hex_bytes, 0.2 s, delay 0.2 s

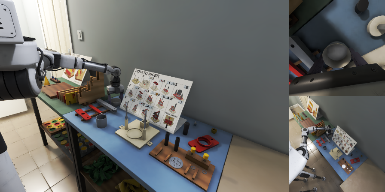R -185 429 899, 0 100 -1, 85 0 52, 78. Base. Camera 456, 2 38 92, 100 -6 0

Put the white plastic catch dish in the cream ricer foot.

7EF7F163180180081E4F2800800800
